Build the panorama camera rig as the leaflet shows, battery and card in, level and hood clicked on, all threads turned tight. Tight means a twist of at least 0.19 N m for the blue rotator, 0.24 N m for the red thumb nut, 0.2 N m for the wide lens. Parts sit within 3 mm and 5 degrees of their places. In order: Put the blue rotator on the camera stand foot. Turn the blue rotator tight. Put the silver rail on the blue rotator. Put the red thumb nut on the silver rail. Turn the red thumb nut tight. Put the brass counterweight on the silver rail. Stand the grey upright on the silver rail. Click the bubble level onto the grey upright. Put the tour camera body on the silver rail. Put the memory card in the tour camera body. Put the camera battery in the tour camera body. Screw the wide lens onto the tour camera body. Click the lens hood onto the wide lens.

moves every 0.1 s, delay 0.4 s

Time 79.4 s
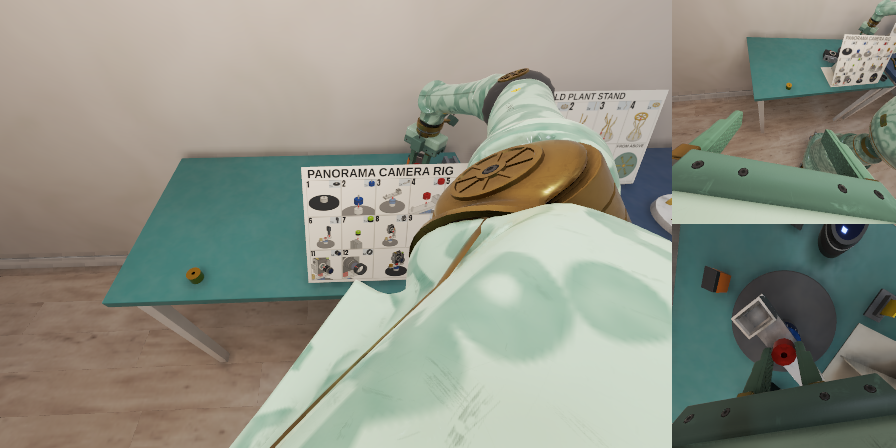C551 R561635417498600501555502417031e569552350 L364557233522565573595503469110e396551145 E446550

R499501499500557500500
R499501499500557500500
R500501499499557500500
R499501499500557500500
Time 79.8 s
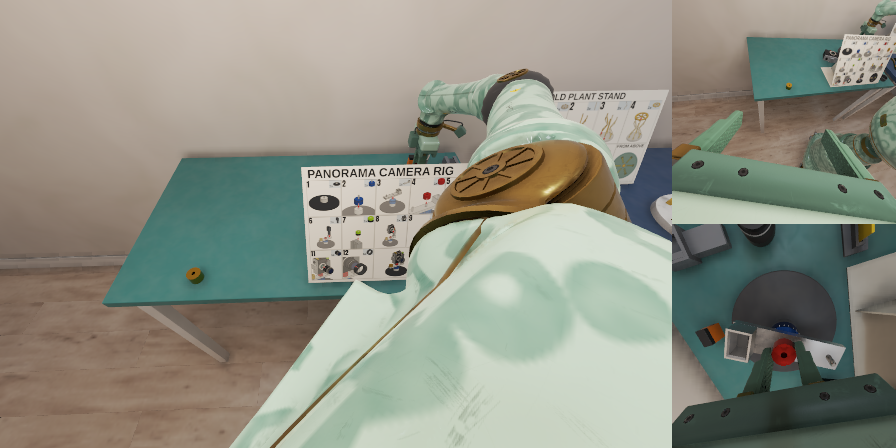C551 R561635417498600501478501402031e568552350 L364557233522565573595503469110e396551145 E446550

R499501499500557500500
R499501499500557500500
R499501499500557500500
R499501499500557500500
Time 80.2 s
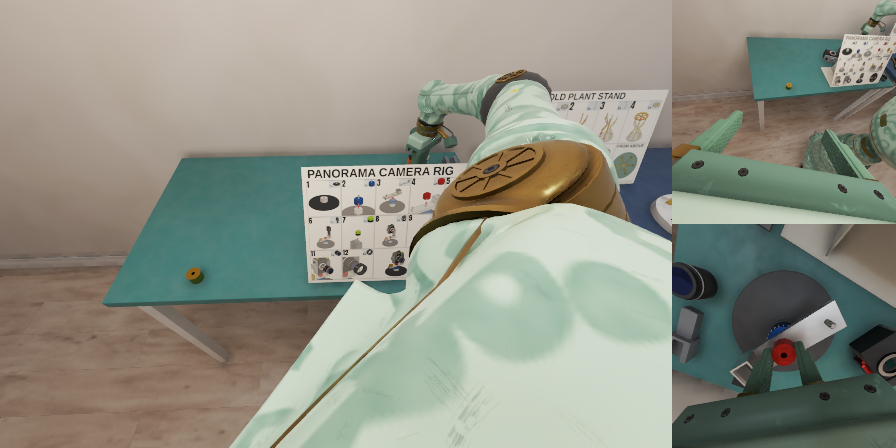C551 R561635417499600501414499449031e568552350 L364557233522565573595503469110e396551145 E446550

R499501499500557500500
R499501499500557500500e497497503
R499501499500557500500
R499501499500557500500
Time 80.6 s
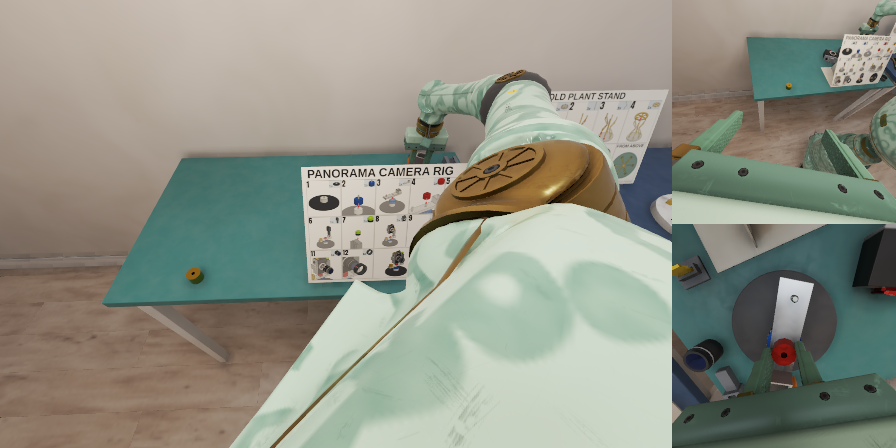C551 R561635417498600500404498528031e568552350 L364557233522565573595503469110e396551145 E446550

R499501499500557500500
R499501499500557500500
R499501499500557500500
R499501499500557500500
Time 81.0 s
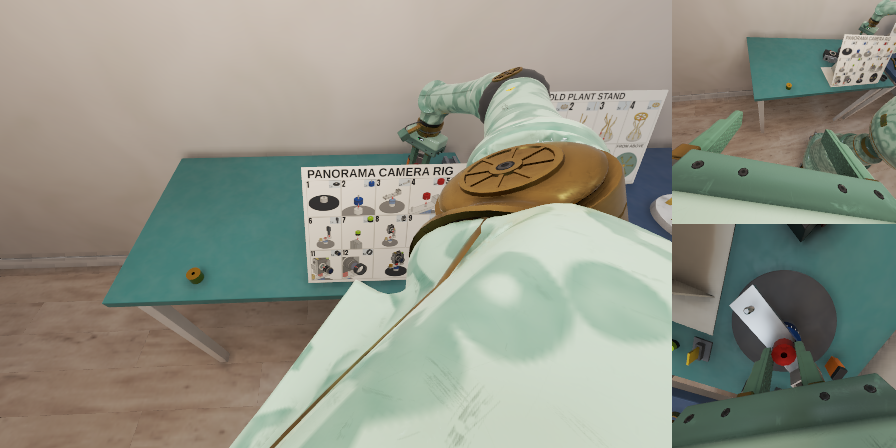C551 R561635417498600501455499589031e567551351 L364557233522565573595503469110e396551145 E446550

R499501499500553500500
R499501499500534500500
R499501500499514500500
hold
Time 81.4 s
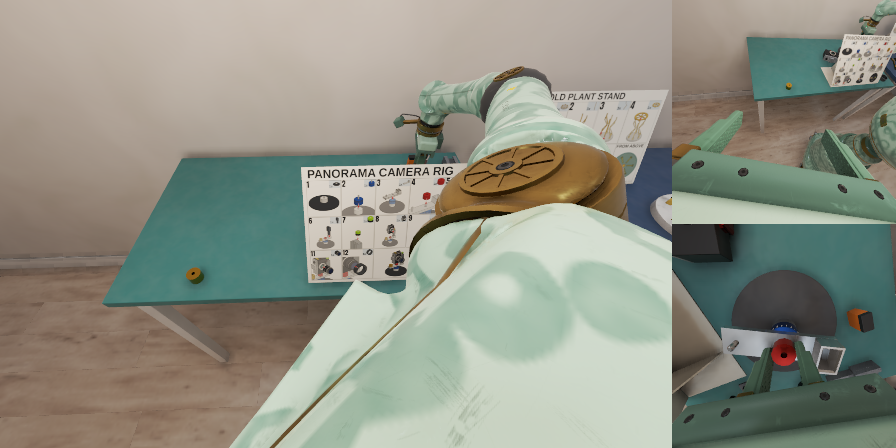C551 R561635417498600501534500594031e568551351 L364557233522565573595503469110e396551145 E446550

hold
R499501500500500500511
hold
hold
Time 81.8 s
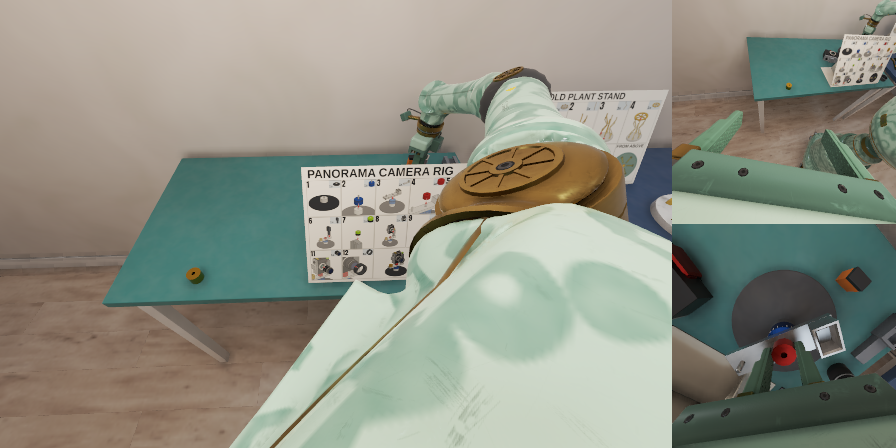C551 R561635417498600501561501579031e567551351 L364557233522565573595503469110e396551145 E446550

R500500499
R500499499500496500500
R500499499500476500500
R500500500500455501500
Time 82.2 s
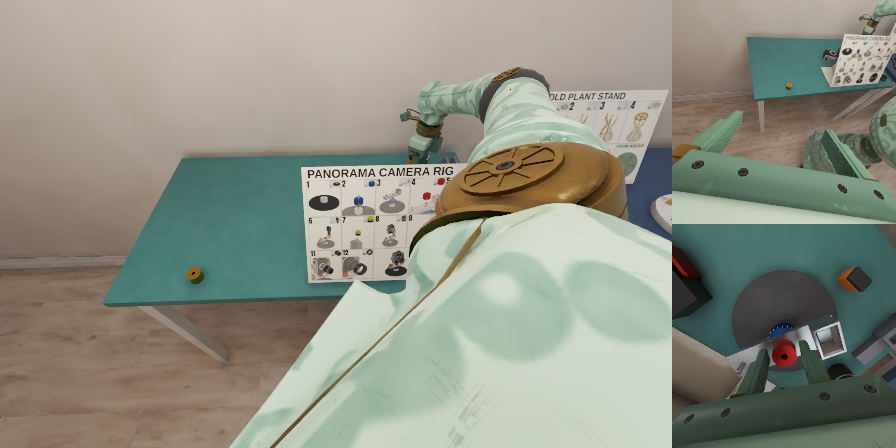C551 R561636417498600501561501579042e567551351 L364557233522565573595503469110e396551145 E446550

R501500500500444501500
R500500500500442500500
R500499499500441500500
R500499499500441500500
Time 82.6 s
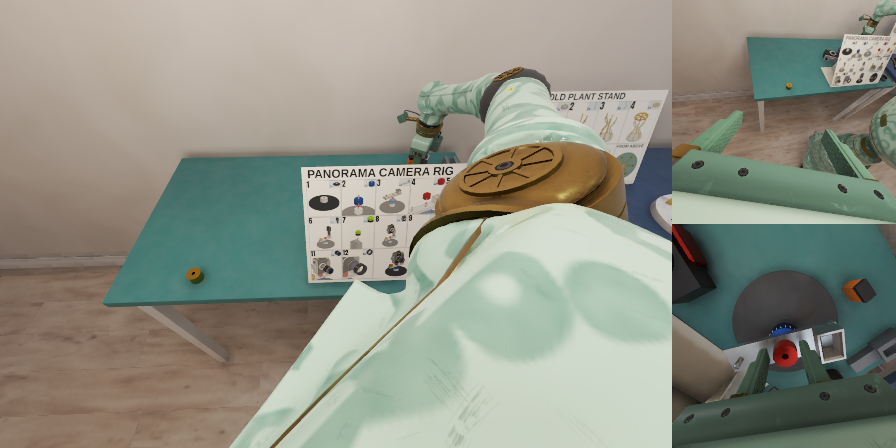C551 R561636417498600500533500594042e567551351 L364557233522565573595503469110e396551145 E446550

R501500500500442500500
R500500500500442500500
R500500500500442500500
R500499500500441501500
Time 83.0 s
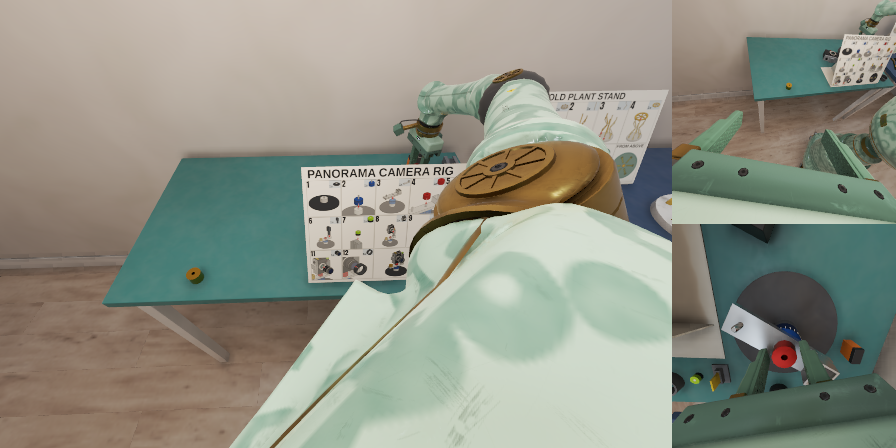C551 R561636417498600500451499587042e568552351 L364557233522565573595503469110e396551145 E446550

R501500500500441500500
R500500500500442500500
R500500499500442500500
R500499499500442500500
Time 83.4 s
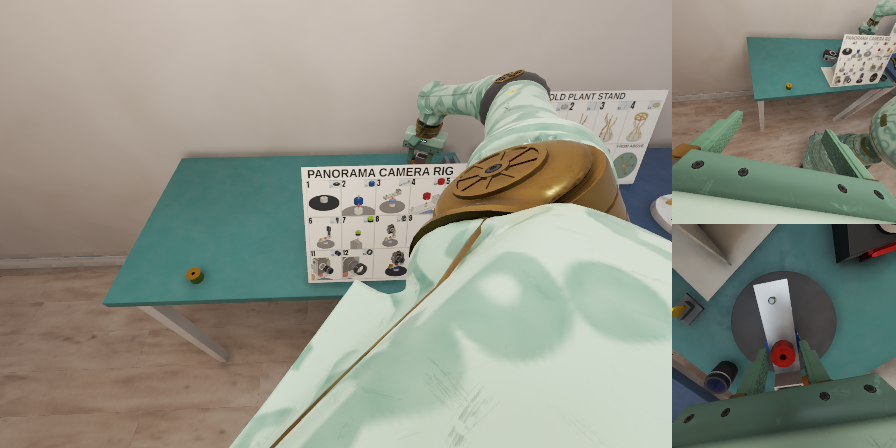C551 R561636417498600500402498521042e568552350 L364557233522565573595503469110e396551145 E446550

R501499500500442500500e499498501
R500499500500441500500
R500500500500441501500
R501500500500442500500
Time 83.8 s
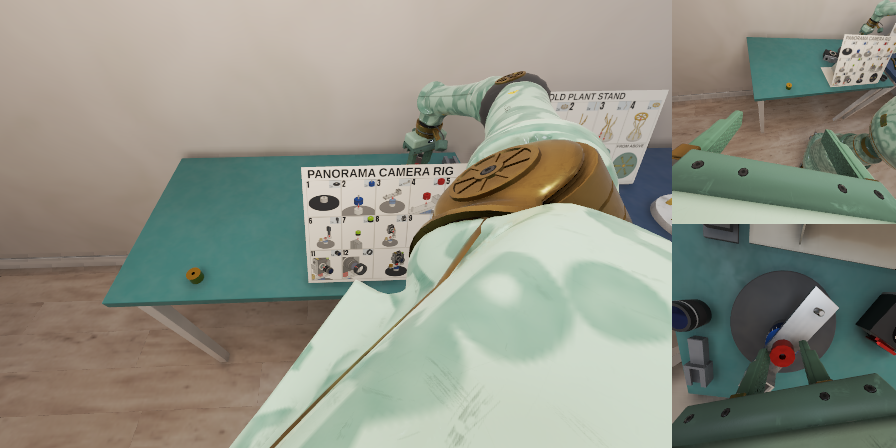C551 R561636417498600501419499441042e568552350 L364557233522565573595503469110e396551145 E446550

R500500500500442500500
R500500500500441500500
R500500500500441500500
R500499500500442500500
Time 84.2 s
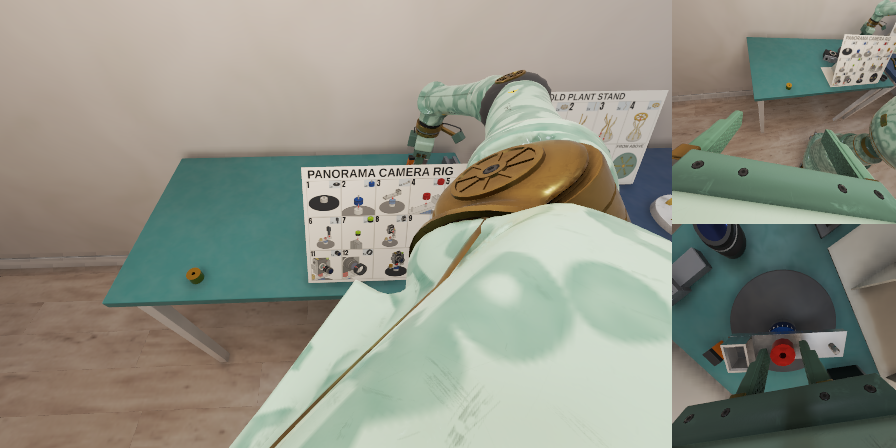C551 R561636417498600501490500400042e568552350 L364557233522565573595503469110e396551145 E446550

R500499500500442500500
R500500500500441501500
R500500500500441501500
R501500499500446500500
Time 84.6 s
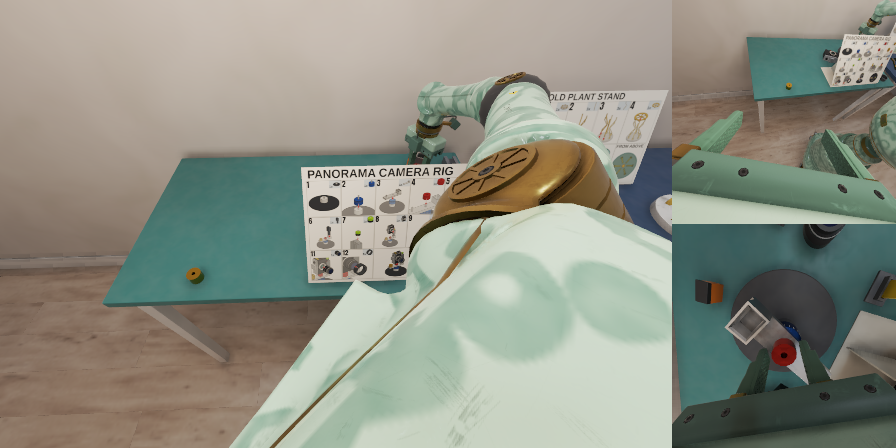C551 R561636417498600501568502427042e568553350 L364557233522565573595503469110e396551145 E446550

R501499500500465500500
R500499500500486500460
R499499500500498500460
R499500500500501500469
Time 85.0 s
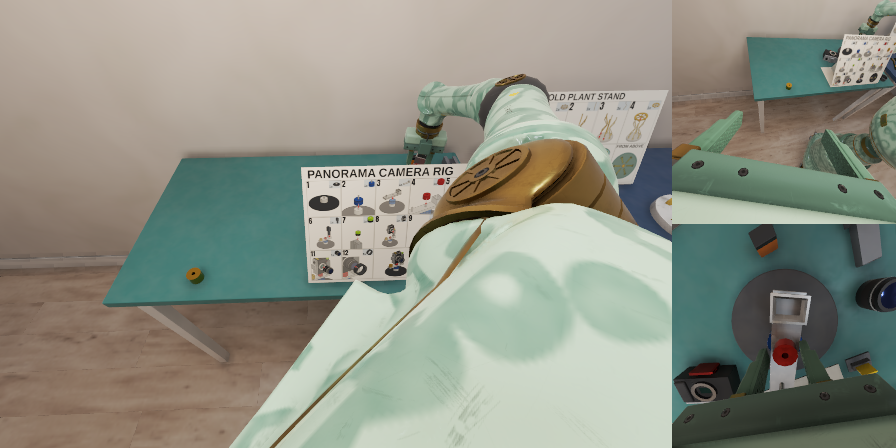C551 R561636417498600500600502501042e568553350 L364557233522565573595503469110e396551145 E446550

hold
R499500500500504500500
R499500500500523500500
R499500500500545500500
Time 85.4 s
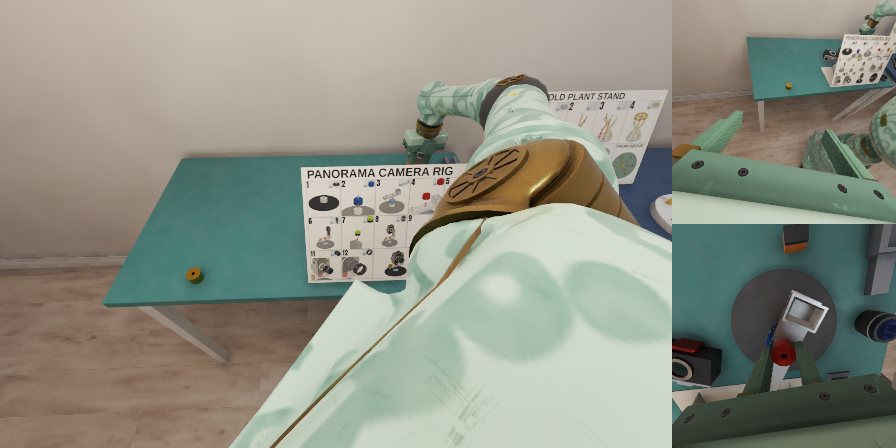C551 R561636417498600500599502513031e568554350 L364557233522565573595503469110e396551145 E446550

R499500500500557500500e498495501
R499500500500560500500
R499500500500559500500
R499500499500559499500
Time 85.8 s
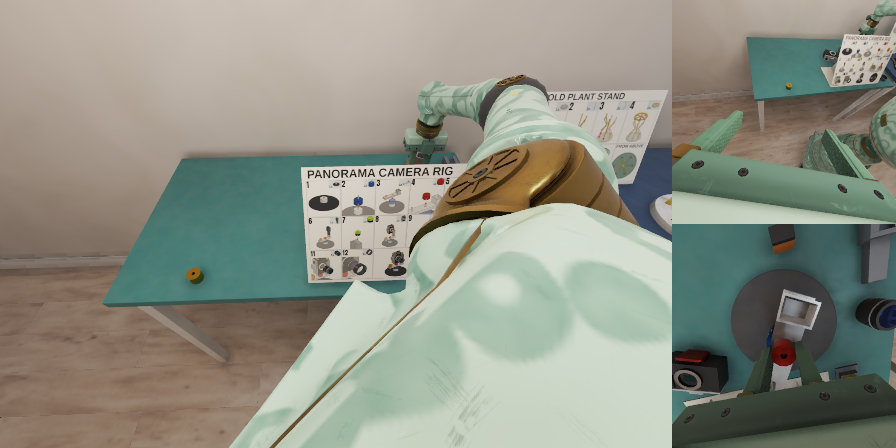C551 R561636417498600500598502482031e568554350 L364557233522565573595503469110e396551145 E446550

R499500499500559499500
R499500499500559500500
R499500499500559500500
R499500499500559500500
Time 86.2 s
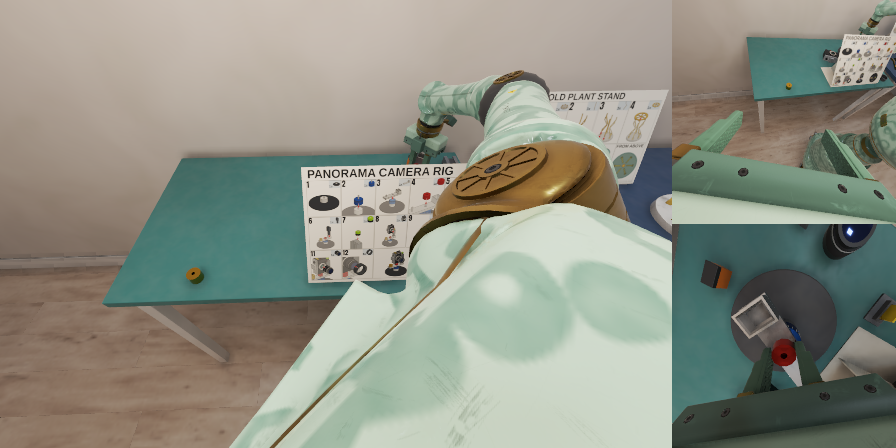C551 R561636417498600500551502414031e568552350 L364557233522565573595503469110e396551145 E446550

R499500499500559500500
R499500499499559500500
R499500499499559500500
R499500499500559500500
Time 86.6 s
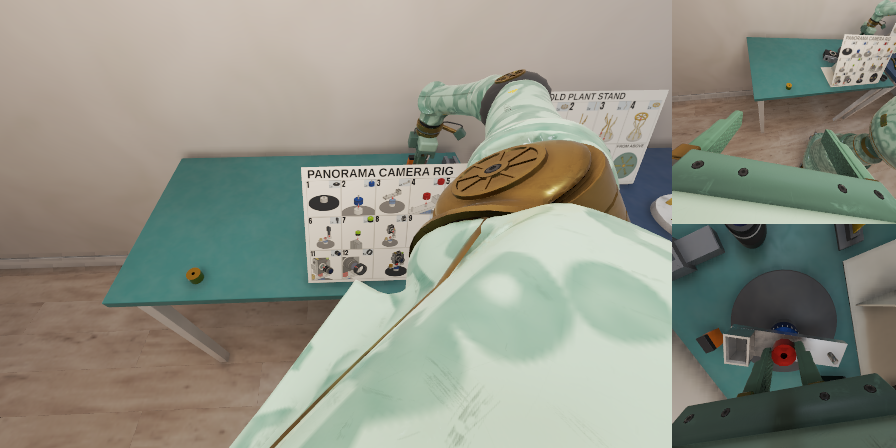C551 R561636417498600501470500405031e568552350 L364557233522565573595503469110e396551145 E446550

R499500499500559500500
R499500499500559500500
R499500499500559500500
R499500499499559500500
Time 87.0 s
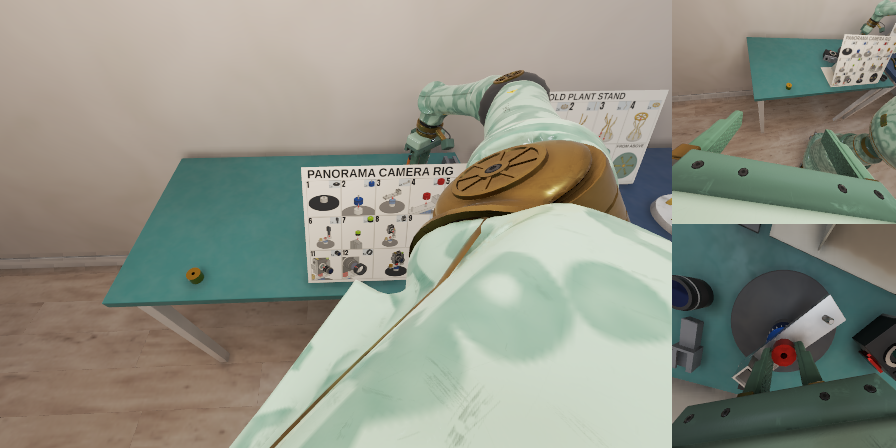C551 R561636417498600501409498460031e568552350 L364557233522565573595503469110e396551145 E446550

R499500499499559500500
R499500499500559500500
R499500499500559499500
R499500499499559500500
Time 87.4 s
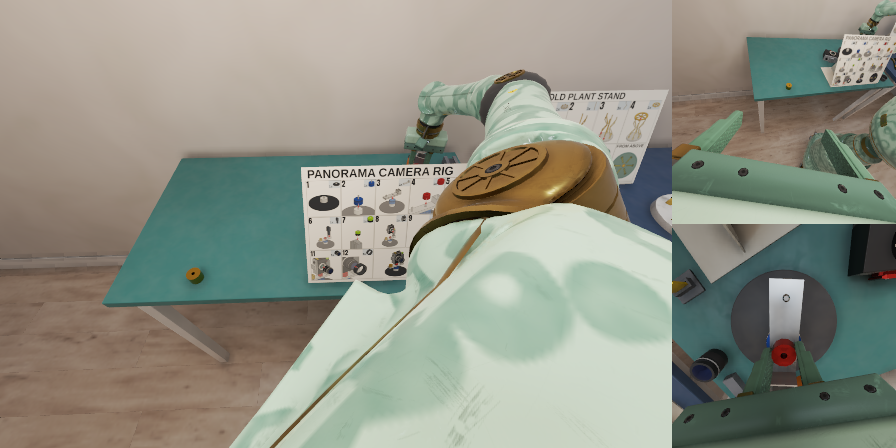C551 R561636417498600501409498542031e567552350 L364557233522565573595503469110e396551145 E446550

R499500499500559500500
R499500499500559500500
R499500499500559500500e498497503
R499500499500555500500
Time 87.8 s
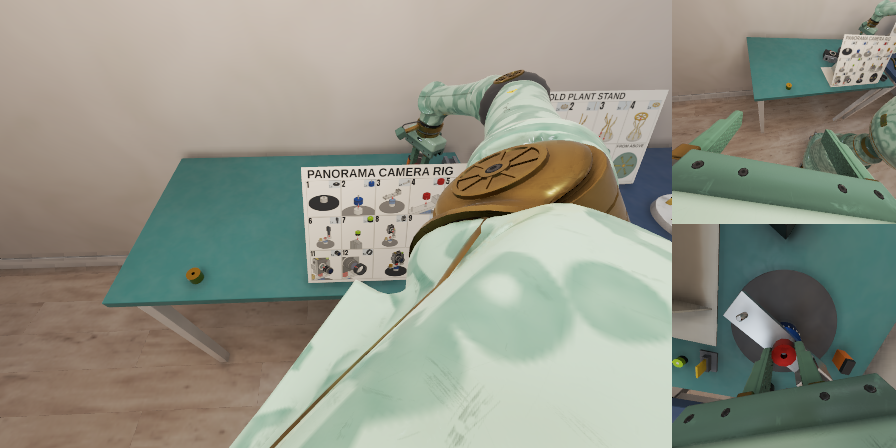C551 R561636417498600501471499596031e567552351 L364557233522565573595503469110e396551145 E446550

R499500499500535500500
R499500499499514500500
hold
hold
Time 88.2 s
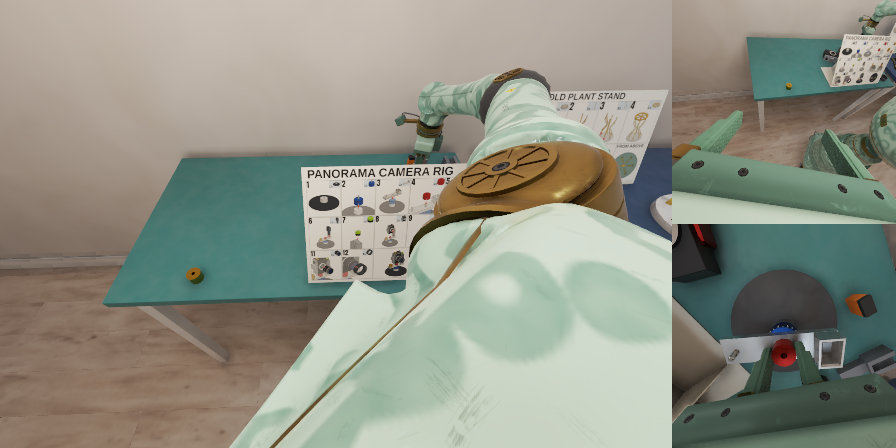C551 R561636417498600501551500586031e567551351 L364557233522565573595503469110e396551145 E446550

R499500499500500500511
hold
hold
hold
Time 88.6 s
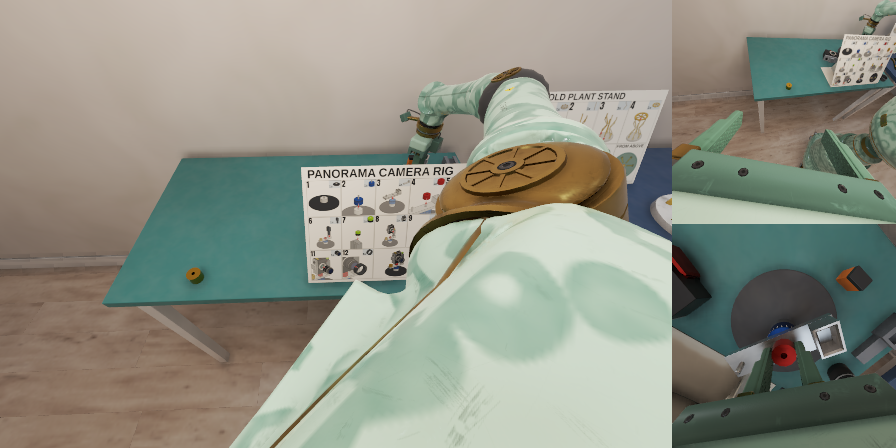C551 R561636417498600501561501579031e567551351 L364557233522565573595503469110e396551145 E446550

R500500500500496500500
R500500500500476500500
R500499500500455500500
R501499500500444500500
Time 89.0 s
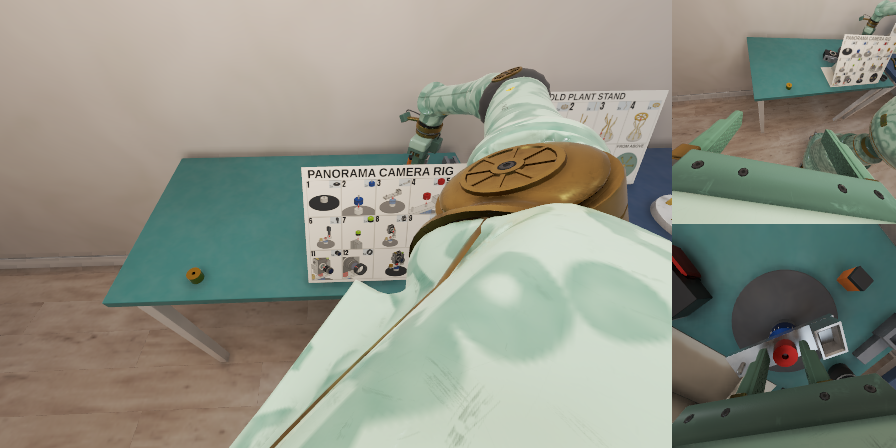C551 R561636417498600501561501579042e567551351 L364557233522565573595503469110e396551145 E446550

R501500500500442501500
R500500500500441501500
R500500499500441500500
R500499499500442500500
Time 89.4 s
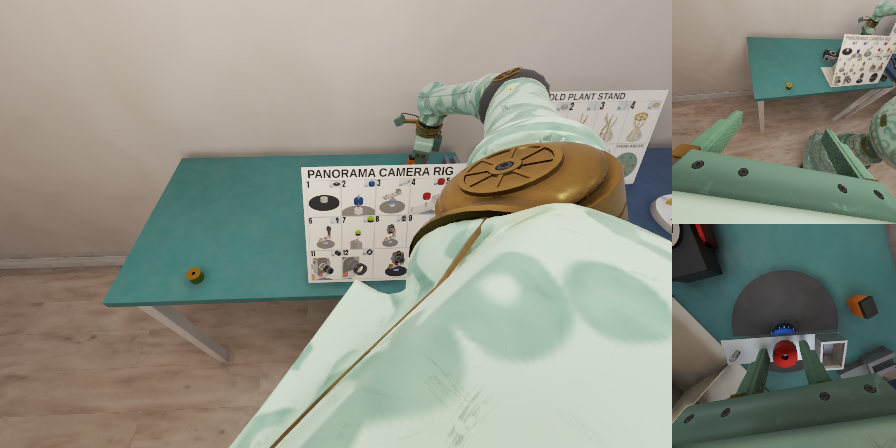C551 R561636417498600501513499599042e567551351 L364557233522565573595503469110e396551145 E446550

R501499500500442500500
R500500500500442500500
R500500500500441500500
R500500500500441500500
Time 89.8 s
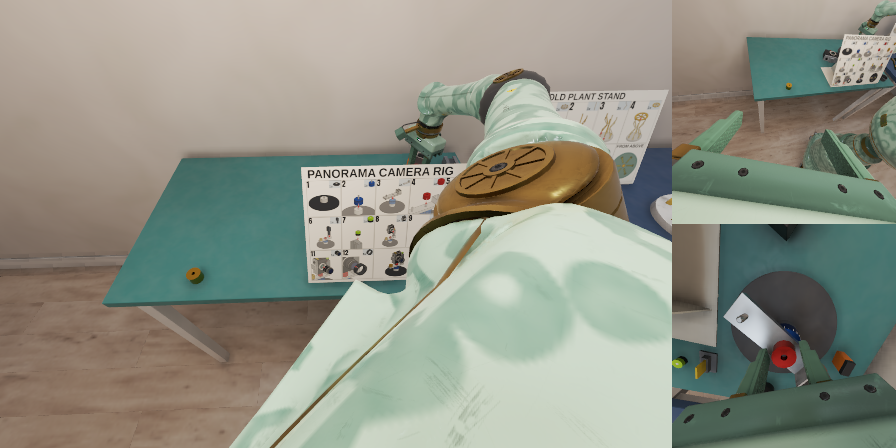C551 R561636417498600501434498575042e568552351 L364557233522565573595503469110e396551145 E446550

R501499499500441500500
R500499499500442500500
R500500500500442500500
R500500500500442500500
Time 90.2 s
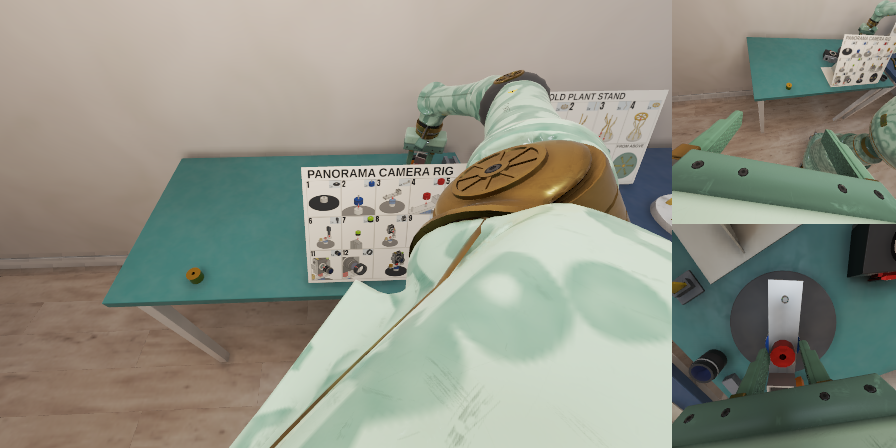C551 R561636417498600501400498500042e568552350 L364557233522565573595503469110e396551145 E446550

R500500500500441500500
R500499500500441500500e499498501
R501500500500442500500
R500499500500442501500
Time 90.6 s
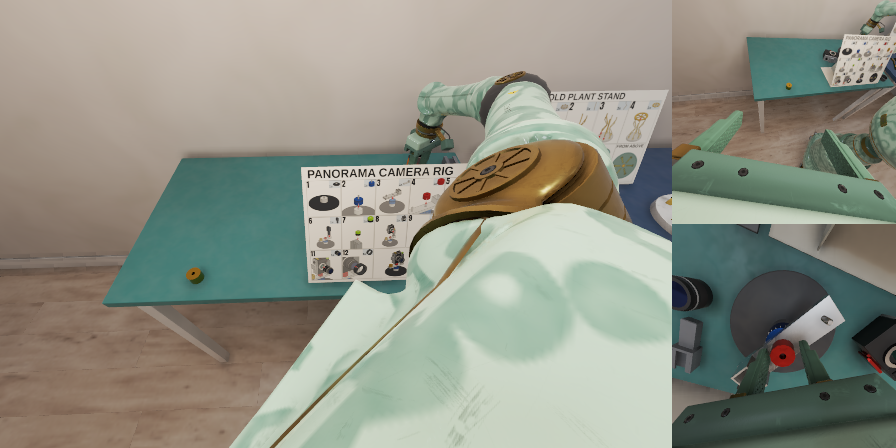C551 R561636417498600500433499426042e568553350 L364557233522565573595503469110e396551145 E446550

R500500500500442500500
R500500500500441500500
R500500500500441500500
R501499500500442500500
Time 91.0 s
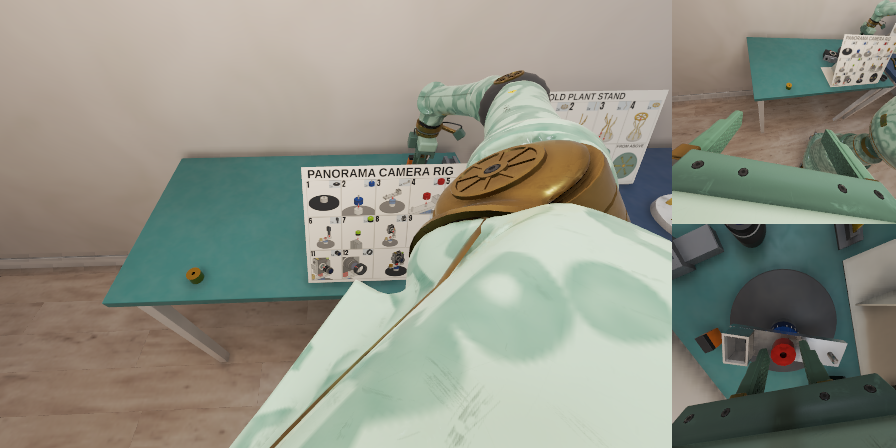C551 R561636417498600500511501401042e568553350 L364557233522565573595503469110e396551145 E446550

R501499500500442501500
R501499499500441501500
R500500500500445500500
R500500500501465500500
